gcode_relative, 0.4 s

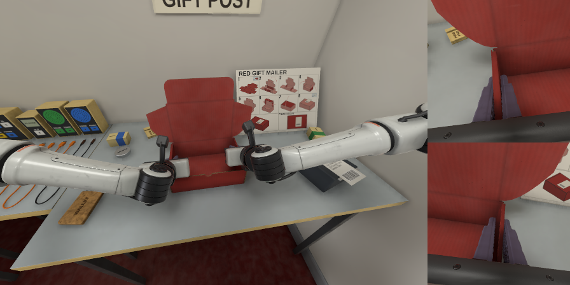R 551 -154 53, 82 1 -57, 1 -100 0, 14. L 546 83 31, 82 0 -58, 0 -100 0, 10. Base. Head -9 40. Camera 153 -12 432, 76 -11 -64, -15 -99 0

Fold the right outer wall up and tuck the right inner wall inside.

T1 G91 G1 X-0.6 Y-0.5 Z-1.3 A-0.2 B-0.1 C0.0 S0.3
T2 G91 G1 X0.0 Y0.0 Z0.0 A0.0 B0.0 C0.0 S7.9
